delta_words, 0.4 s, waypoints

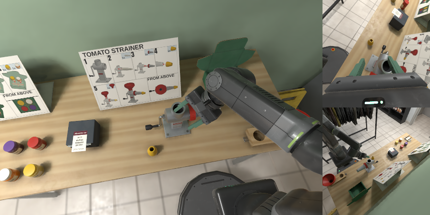R 64 603 243, -55 83 -10, -60 -31 74, 68. Base. Camera 844, -3 90 42, 100 3 0

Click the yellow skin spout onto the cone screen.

R left 109 down 98 near 55 tipaway 9 ccw 10 tipright 25 B500500500
